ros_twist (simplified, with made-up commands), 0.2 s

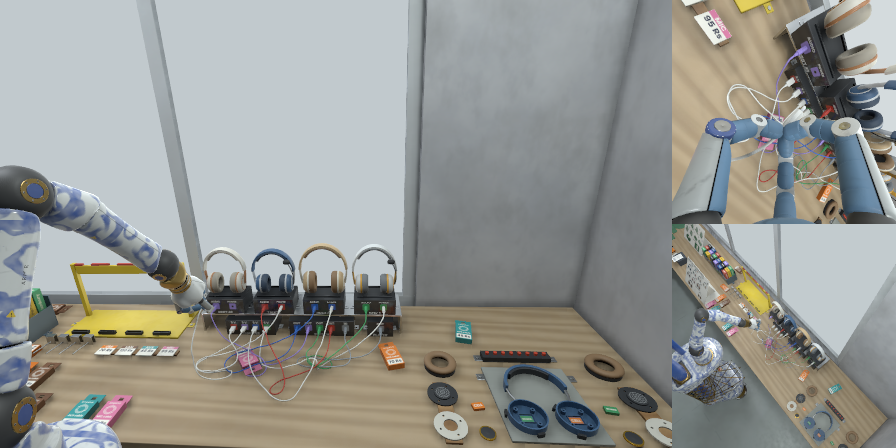R 589 -65 219, 56 -1 -83, 42 -86 29, 2, tips 0 -10 132, 7 3 129, -6 6 133. Base. Camera -289 -551 784, 94 8 -33, 7 -100 -4

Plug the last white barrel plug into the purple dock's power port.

twist: {linear: {x: 0.152, y: -0.049, z: -0.172}, angular: {x: -0.03, y: -0.07, z: -0.24}}
gripper: {position: 0.000}
thumb: {thumb_x: 0.000, thumb_y: 0.000, thumb_z: 0.000}
index: {index_x: 0.000, index_y: 0.000, index_z: 0.000}
middle: {middle_x: 0.000, middle_y: 0.000, middle_z: 0.000}
cmd_vel: {linear: {x: 0.000, y: 0.000}, angular: {z: 0.00}}
